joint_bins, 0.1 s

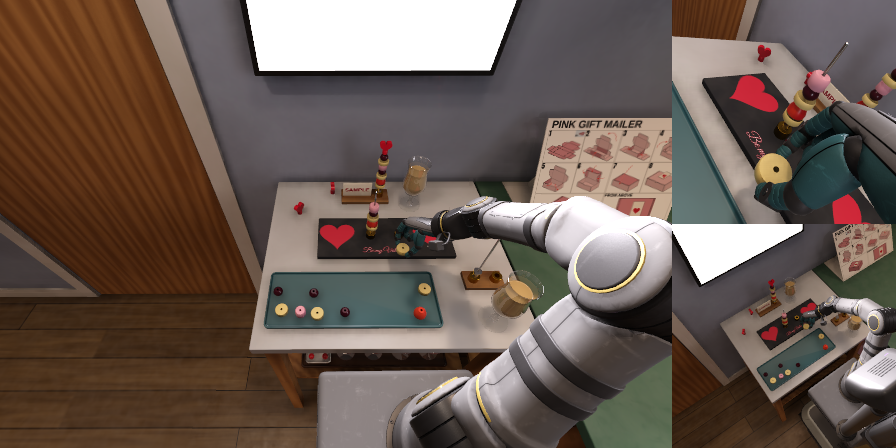R joints 64 23 48 121 38 33 -73, 442 -10 107, -14 26 -96, 89 46 -1, 15, tips 12 20 105, 13 59 105, 5 36 57. Torso joints 547. Base. Head -1 50. Camera 17 158 696, 65 -1 -76, -1 -100 0

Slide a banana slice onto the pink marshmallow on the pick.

117 128 124 114 120 135 144 0 128 128 128 128 128 128 128 128 128 128 128 128 128 128 128
